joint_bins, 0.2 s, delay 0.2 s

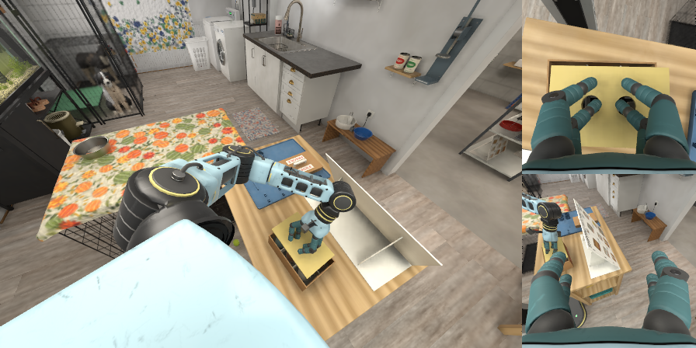R joints 12 41 23 113 -87 90 -127, 477 -287 391, 47 73 -49, 84 -54 -2, 112, tips 19 -66 131, 19 66 131, -19 66 131, -19 -66 131. L joints 51 36 -76 96 81 -102 -35, 335 148 111, -49 6 -87, 7 100 3, 31, tips 18 24 131, 19 -24 131, -19 -19 132, -19 17 132. Torso joints 849. Base. Head 52 49. Camera 102 60 707, 41 52 -75, 78 -62 0

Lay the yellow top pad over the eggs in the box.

128 128 128 128 128 128 128 255 128 128 128 128 128 128 128 128 128 128 128 128 127 127 127 128 127 129 129 72 128 128 128 128 128 128 128 128 128 128 128 128 128 128 128 128 128 128
